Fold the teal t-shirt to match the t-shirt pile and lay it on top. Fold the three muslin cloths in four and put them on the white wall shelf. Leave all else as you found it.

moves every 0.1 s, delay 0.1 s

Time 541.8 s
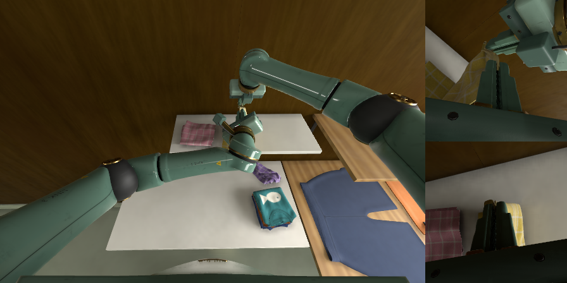C548 R527593391500587550600500500003e576548309 L525586367512517598580441500003e448580298 E500548

R489474505 L494472505500500510500
R488475505 L492473505500500506500
R486476505 L490476505500499503500
R484477506 L487476505501499502500
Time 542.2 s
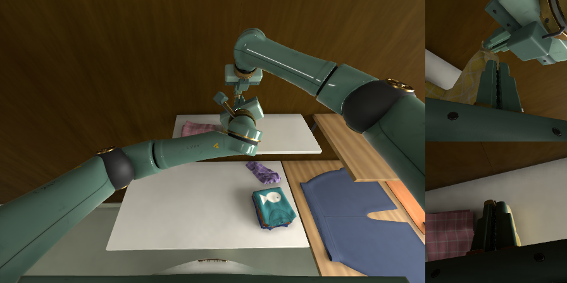C548 R522583393500587550600500501003e569542311 L522575369510518598586449500003e446576301 E500548

R482478506 L485477504500500503500
R480479505 L482477505500500503500
R481480504 L483480504500500502500
R485485504 L485485503500500502500
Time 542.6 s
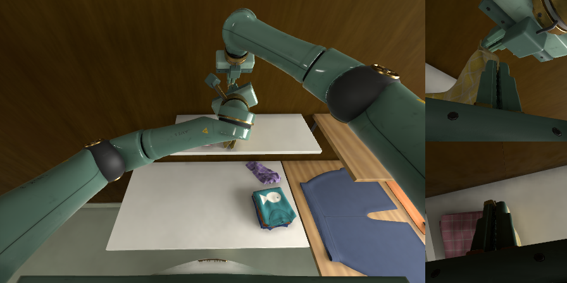C548 R514575395500587549600500501003e559537311 L515567372510518598588452500003e441572303 E500548

R490490503 L491490502
L496495501
hold
hold
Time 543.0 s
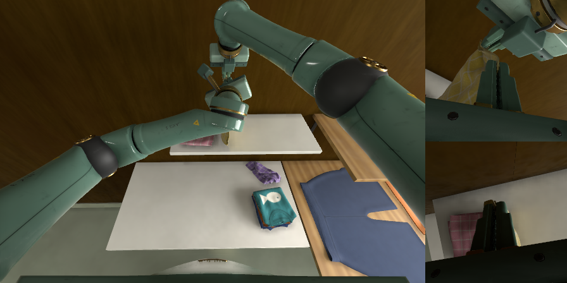C548 R512572396500587550600500501003e555535311 L513564372510519598588453500003e439571304 E500548

hold
hold
hold
hold
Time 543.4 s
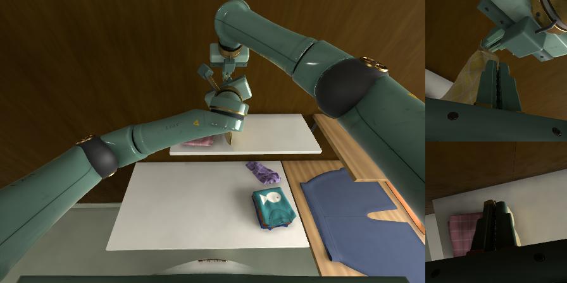C548 R512572396500587550600500501003e555535311 L513564372510519598588453500003e439571304 E500548

hold
hold
hold
hold
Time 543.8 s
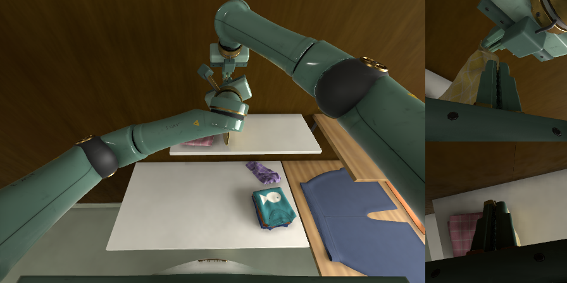C548 R512572396500587550600500501003e555535311 L513564372510519598588453500003e439571304 E500548

hold
R499502499 L499502499
R497505499 L498505498
R497509500 L497509498501500500500
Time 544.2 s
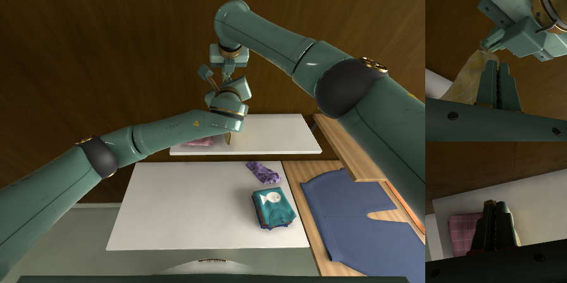C548 R511573396500587550600500501003e554536311 L513565372510519598588453500003e438572304 E500548

R498511500501500500500 L498511499e496502499
R502512500501500499500 L501512499
R506511500501500498500 L506511499
R511511499500500497500 L511511499
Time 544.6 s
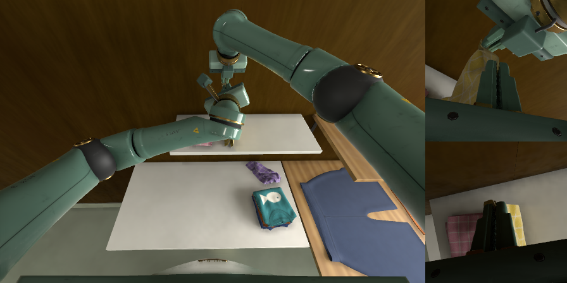C548 R512578396501586550600498500003e556539311 L513570372509518598588453500003e438573303 E500548

R514511499500500497500 L515511499
R515512499500500497500e512503500 L516511498
R515512499 L515512498500500499500
R515512499500500498500 L514513499
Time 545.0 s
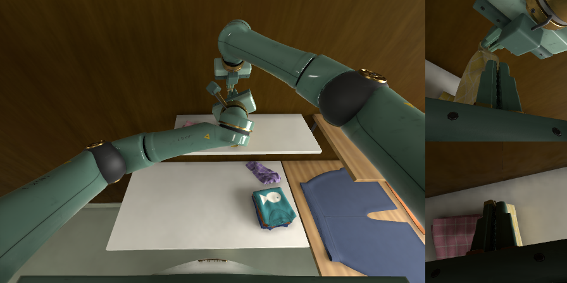C548 R518583396505586551600494500003e560541311 L519576372509518598588453500003e444574302 E500548

R515513500 L514513499
R514514500500500498500 L514513499500500499500
R515514499 L515513499
R515514499500500498500 L515514498500500499500
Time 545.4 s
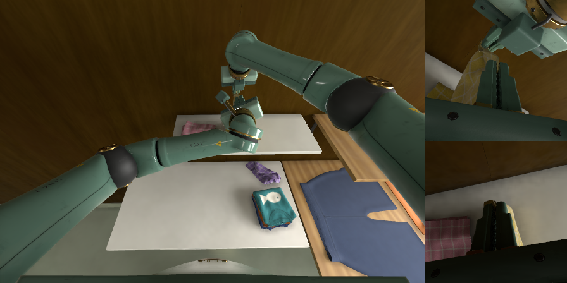C548 R524589396507586550600492500003e565544311 L525581372509518598587452501003e450576301 E500548

R516514499 L515514498
R515514499500500498500 L515514499500501499500
R515513500 L514513499500501499500
R514513500500500498500 L514512499500500498500
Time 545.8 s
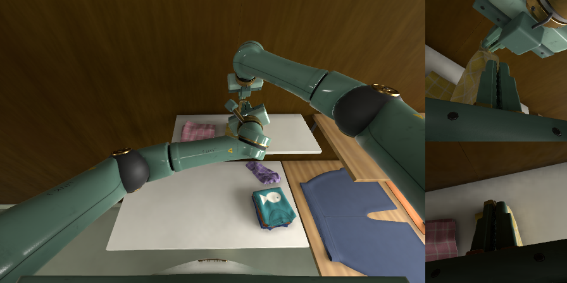C548 R530595396509586550599490500003e569547310 L531587372510518598587450500003e456577299 E500548

R515512499500500498500 L514512499500500498500
R515512499500500498500 L514512498500500498500
R515512499 L514512498500500498500
R514512500500500498500 L513512499500500498500
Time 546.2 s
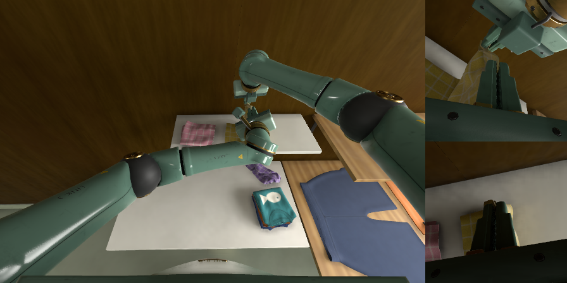C548 R537600396511586550599487500003e573550309 L537593372510518598585448501003e463577297 E500548

R514511500 L514511499500500498500
R513511500500500498500 L514511499500501498500
R514511499500500498500 L513510499500501498500
R514511499500500498500 L513510499500500497500
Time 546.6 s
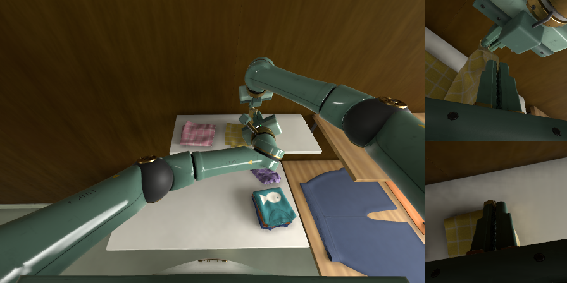C548 R541604396513586550599485500003e575551309 L542597372511517598584446500003e468577295 E500548

R513510499500500498500 L513510499
R511508499 L511508498500500498500
R508506499501500499500 L507506498
R504503500 L503503499
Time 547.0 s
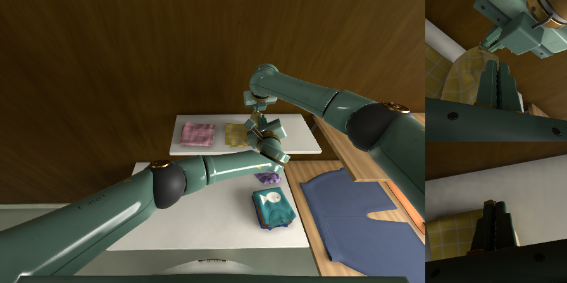C548 R547609396515585550599483500003e578554308 L547601372511517598582443500003e476576291 E500548

R501500500500500499500
hold
hold
R499500499
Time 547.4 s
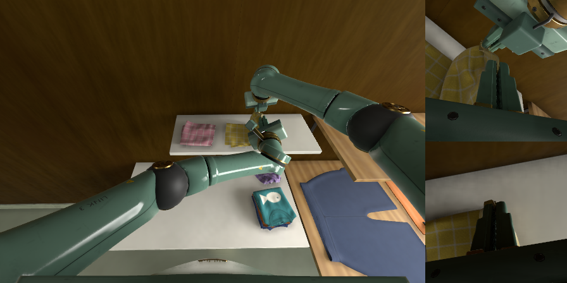C548 R547609396515585550598482500003e578554308 L548602372511517598582443500003e476576291 E500548

R499500499 L499499499
R497500499500500501500 L496499498501501499500
R495500498500500502500 L492500498500501498500
R492500497500501503500 L488501498500501497500
R491501497500501504500 L486500498500501496500
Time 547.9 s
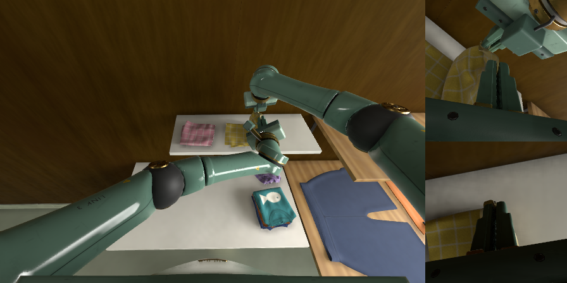C548 R546609395514586550599484500003e578554307 L545602372513517598581441500003e471578292 E500548

R491502497500501504500 L485500497501501496500e478505508
R491502497500501503500 L486500497501502496500e478504507
R491502498500502503500 L486501498500502497500
R490502498501502504500 L486502498499501496500
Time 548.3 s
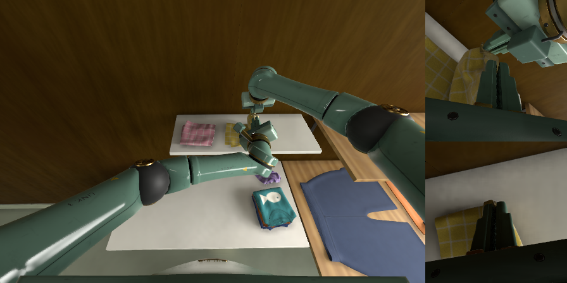C548 R542610394510586550599489498003e577555307 L540602371516516597578437497003e462580295 E500548

R491502498501501503500 L486502498499500494500
R492502498500501503500 L486503498499500492500
R491503499500501503500 L486504498499500491500
R491505499500501503500 L486506499499500491500
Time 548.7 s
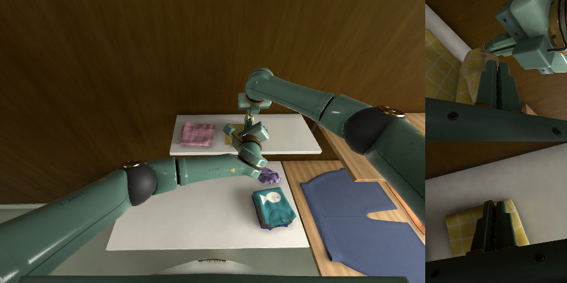C548 R538611394507587550600494496003e576556308 L534603370518516597572430498003e455583295 E500548

R490505498501501503500 L487506499499500491500
R491505498501501503500 L487507498499500491500
R492506499500501503500 L487508498498500492500
R492506499500501503500 L488508499498500491500
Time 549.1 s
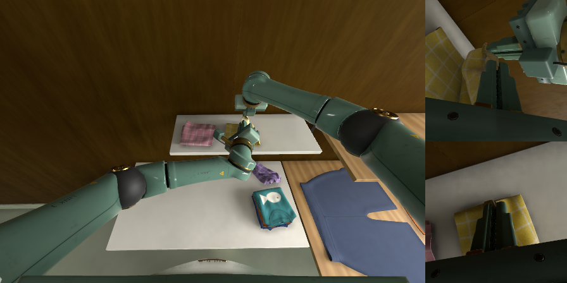C548 R535613393504586550600498494003e574557307 L528606370520516597562421500003e449586294 E500548

R492506500 L489509500498499490500
R492506500501500502500 L489509500498499490500
R493507499500500502500e496500501 L490509499497499490500
R493507499500500503500 L490510499497499489500
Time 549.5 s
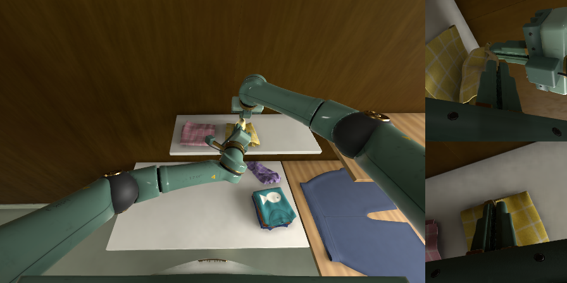C548 R531616393502587550600502494003e572558307 L524610370521516596551414503003e445589292 E500548

R493507500 L491512499497499489500
R494508500501500502500 L491512500497498489500
R494509500501500502500 L491513500496498489500
R494508500500500503500 L492512500497499490500e494503497
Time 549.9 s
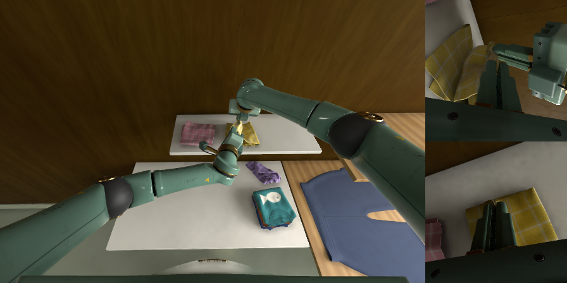C548 R529619393499586550600505493003e571560307 L520615370522517596536407508003e442592290 E500548

R495506501 L495509500498500492500
L497506500498500495500
R499502500
R500500499 L499501499
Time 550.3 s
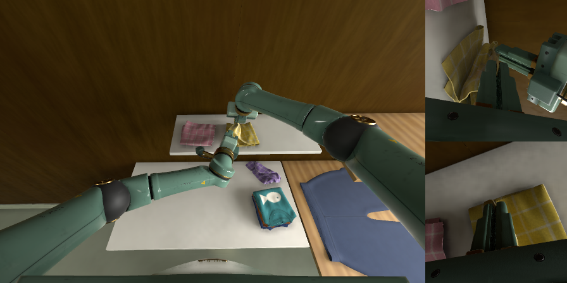C548 R527622394497587550600507493003e569561307 L518618371523518596526404512003e441592289 E500548

hold
hold
hold
R500501500 L500501500500499498500
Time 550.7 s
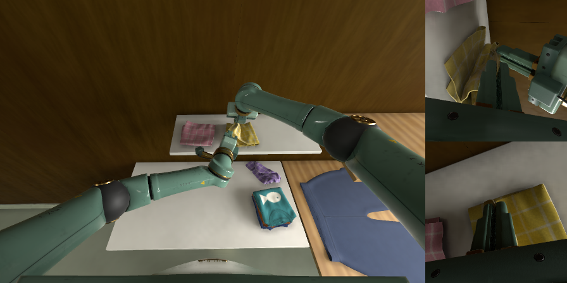C548 R527622394497586550600507493003e569561307 L518619371523518595527404512003e441592289 E500548

R499503500 L499504499499499496500
R498505500499499499500 L499507499498499494500
R498507500498499498500 L498508499497499492500
R498508501498499498500 L498508498496498491500
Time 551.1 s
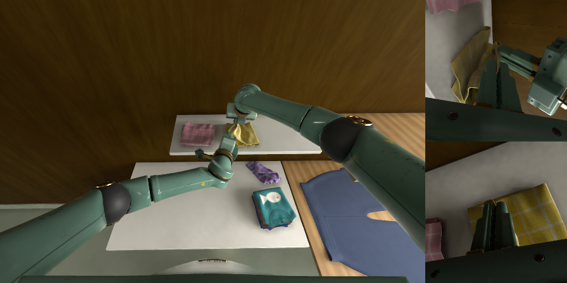C548 R526624394498587549600506494003e566561307 L518621371523519595519403515003e441593288 E500548

R498508500498499498500 L498509498496498491500
R498508500498500497500 L499510498496499491500
R499508500498500497500 L499509498496500491500
R499507500498500497500 L499508499496500493500
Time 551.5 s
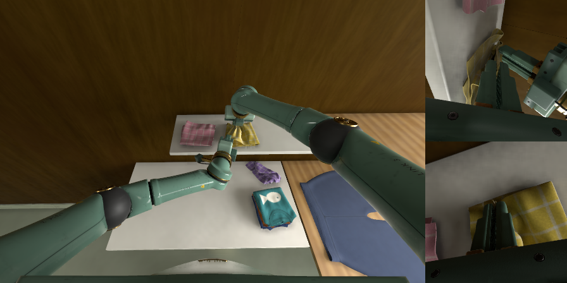C548 R526628394501589546600502495003e560562307 L517625370524522595506402521003e441595286 E500548

R499505500498500498500 L499506499497500495500
L500503499498500497500
hold
hold
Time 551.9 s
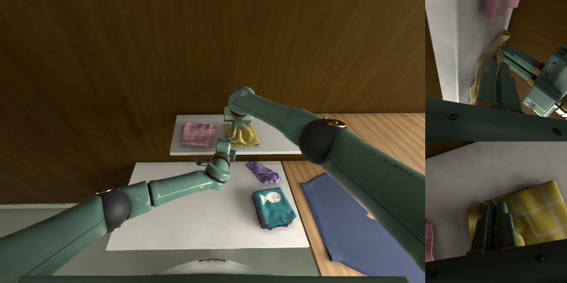C548 R525629394502590544600500495003e556562307 L517627370526523594501403524003e441596286 E500548

hold
hold
R500501500
hold
hold
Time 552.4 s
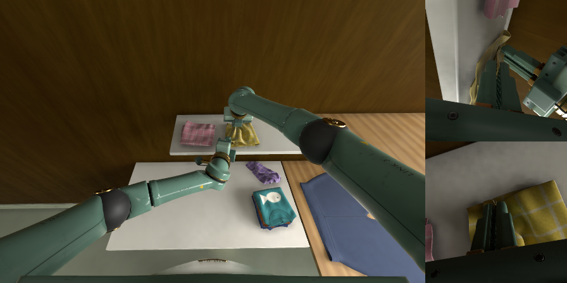C548 R525629394502590544600500495003e556562307 L517627370526523594501403524003e441596286 E500548

hold
hold
hold
R501501500
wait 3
R500501500500500500510
R498501500500500500506
R497501500500500500510
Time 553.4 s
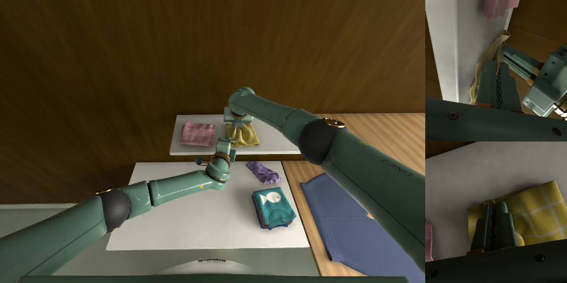C548 R526629394502590544600500495013e555562307 L517627370526523594501403524003e441596286 E500548

R495500500
R496499500500500500506
R496499500
R496499500500500500506
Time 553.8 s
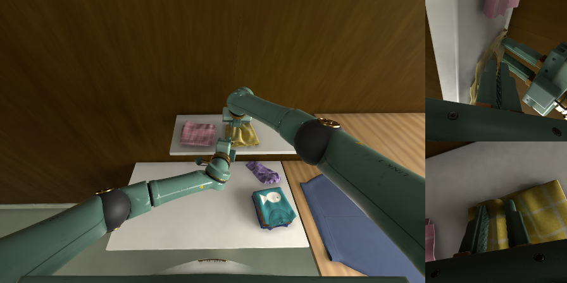C548 R524629395502590544600500495021e553562307 L517627370525523594501403524003e441596286 E500548

R496500500
R496499500500500500507
R496499499
R496499500500500500506
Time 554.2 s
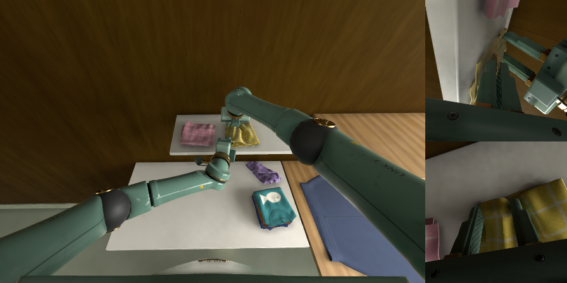C548 R522629395502590544600500495034e551562307 L517627370525523594501403524003e441596286 E500548

R496500500
hold
hold
hold
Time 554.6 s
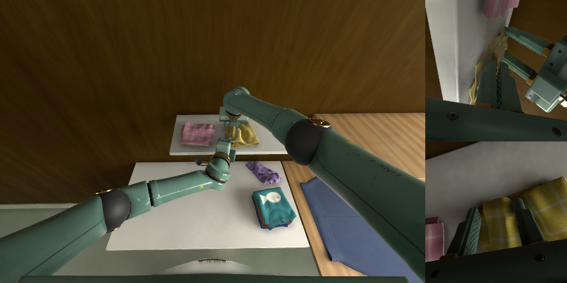C548 R521629395502590544600500495040e549562306 L517627370526523594501403524003e441596286 E500548

hold
R500498499
R500496498 L499500499
R500494497 L498500499
R501493497 L497500499
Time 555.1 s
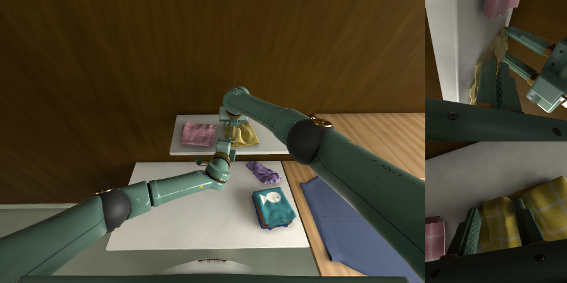C548 R521628394502590544600500495040e552562307 L517627370526523594501403524003e441596286 E500548

R501492496 L497499499
R502491496 L497499498
R501492496 L498500498
R501492496 L498500499
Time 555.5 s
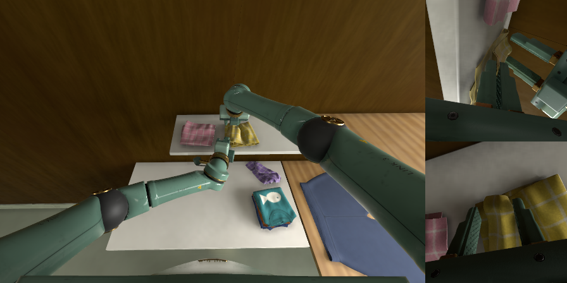C548 R522625393502590544600500495040e557561308 L515627370526523594501403524003e439596285 E500548

R500494497 L498500499
R500495498
R500497499
L499499500500500500510
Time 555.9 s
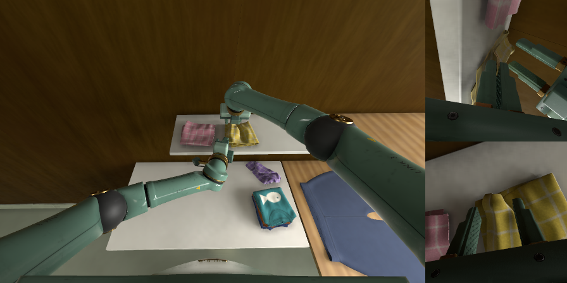C548 R522623392502590544600500495040e559560308 L515627369526523594501403524003e439596285 E500548

R501498499 L499499500500500500505
R502496499 L500499500500500500497
R503495498 L500498499
R504494498
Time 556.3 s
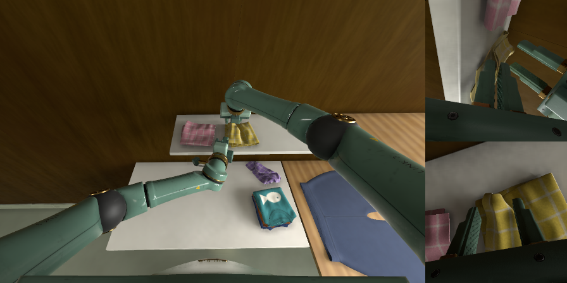C548 R522622392502590544600500495040e561560308 L515627369526523594501403524010e439596285 E500548

R504492497 L499498497
R504490496 L499498494
R506488495 L497497489
R507487494 L496496485500500500503
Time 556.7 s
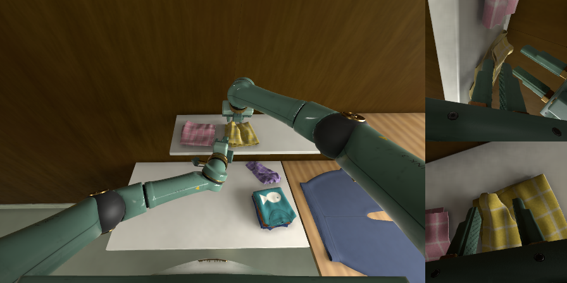C548 R524619391502590544600500495040e566559308 L514626368525524594501403524010e437597284 E500548

R509485493 L495495483e489504495
R509485492 L495495482500500500503e489504494
R511484491 L495494480e488504492
R512484490 L493492478500500500503e486505491
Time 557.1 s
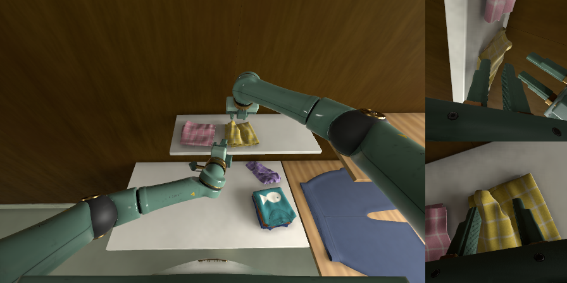C548 R527613388502590544600500495040e574556308 L512624361526524594501403524016e432599281 E500548

R514483488 L491490476
R515484486 L489490475
R514486488 L490490479
R510490491 L493492484
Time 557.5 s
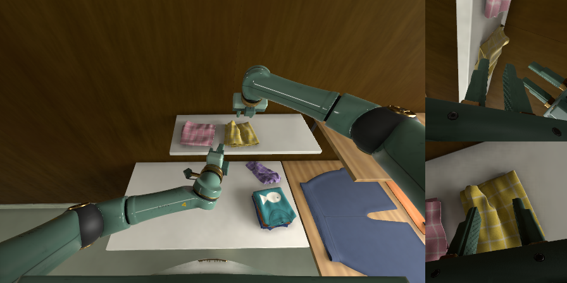C548 R534606383502590544600500495040e584554306 L508621351526524594501403525019e425601277 E500548

R505494496 L496495491
hold
hold
hold
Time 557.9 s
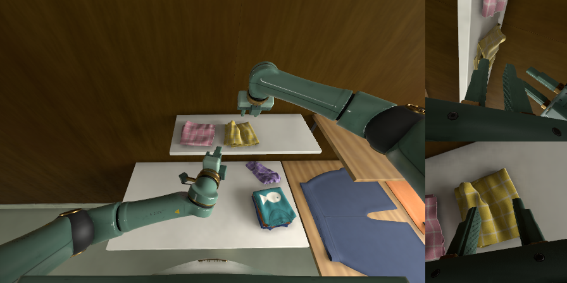C548 R536604382502590544600500495040e585553306 L507619348526524594501403524019e424601275 E500548

R496504503
R491510507501499499500
R486516512502498498500 L500500500
R483520515503497498503
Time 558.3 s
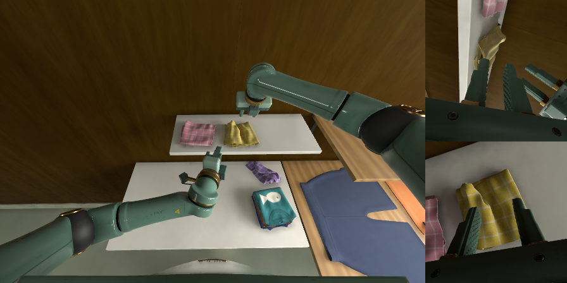C548 R533607384503589545600499496040e580555307 L507619348526524594501403524019e424601276 E500548

R484521514503497497500
R487520512503498497500
R491518509502498498500
R494518507502498499500
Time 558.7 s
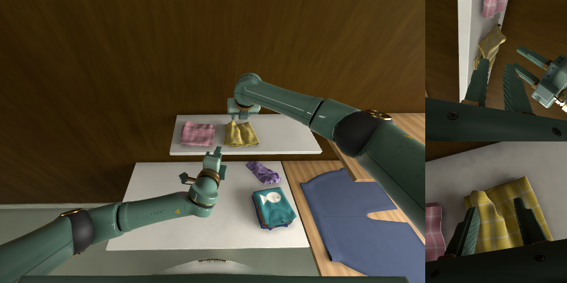C548 R527615390504588547600496499043e570559308 L507619348525524594501403524019e424601275 E500548

R496518506
R498516505
R498514503
R498513501
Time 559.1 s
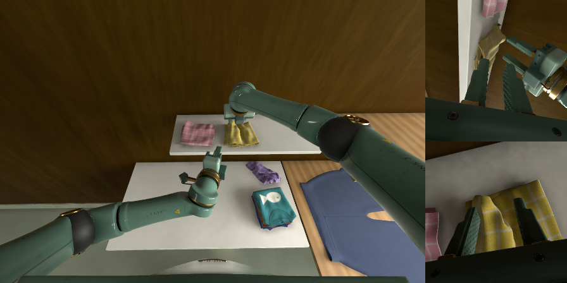C548 R526623392504587548600495500043e565562307 L507619348525524594501403524019e424601275 E500548

R499511500
R500509500
R500507500
R500505500
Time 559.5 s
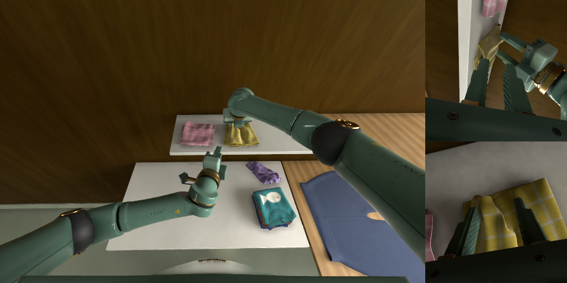C548 R525627392504587548600495500043e562564307 L507619348526524594501403524019e424601276 E500548

hold
hold
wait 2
R500501500
R500502501
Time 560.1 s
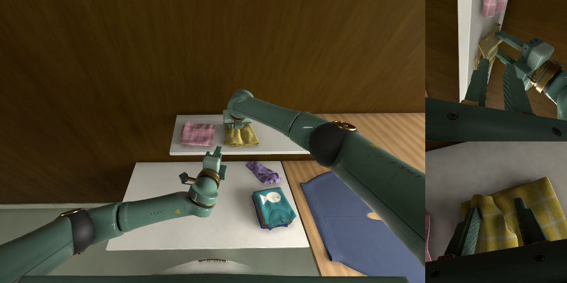C548 R525628393504587549600495500043e562564307 L507619348526524594501403524019e424601276 E500548

R500502501
R500502501
hold
R500502501
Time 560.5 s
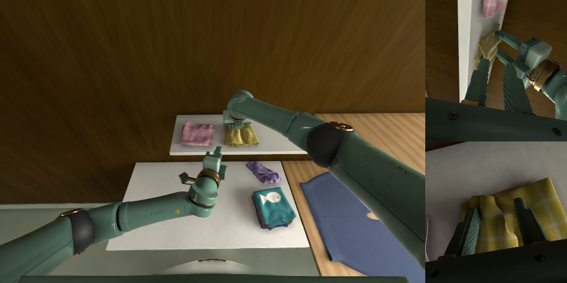C548 R525629393504587549600495500043e561564307 L507619348526524594501403524019e424601276 E500548

R500502501
hold
hold
R501502500
R501503501500500501500
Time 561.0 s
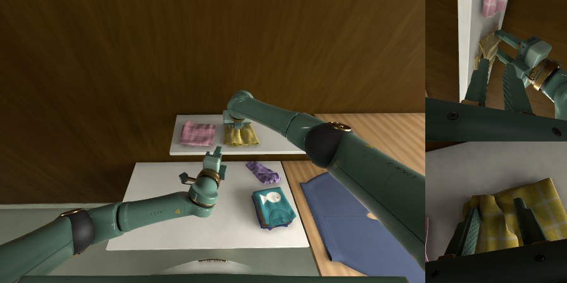C548 R525630393504587549600496500043e560564307 L507619348526524594501403524019e424601276 E500548

R500503501500500502500
R501503500499500502500
R501503500499501502500
hold
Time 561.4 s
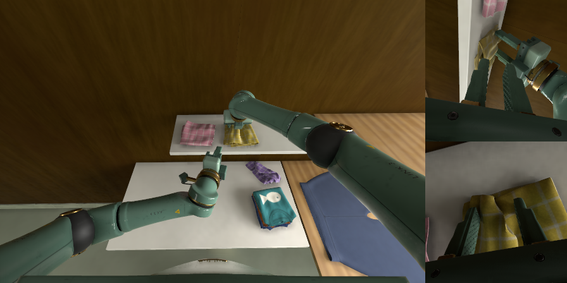C548 R525630394501588548600499500043e561565307 L507619348526524594501403524019e424601276 E500548

R500503500500500500500
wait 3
R500504501500500500500
R500504501500500503500
R501504500500500503500
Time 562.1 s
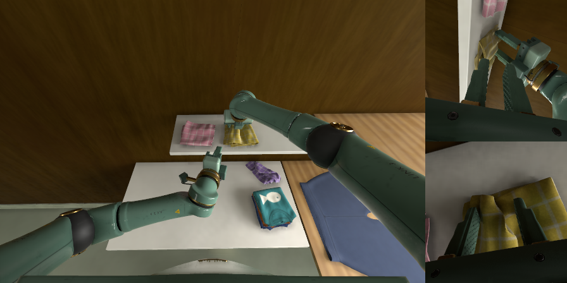C548 R525630394500587549600500500043e561565307 L507619348526524594501403524019e424601276 E500548

hold
hold
R500504500
hold
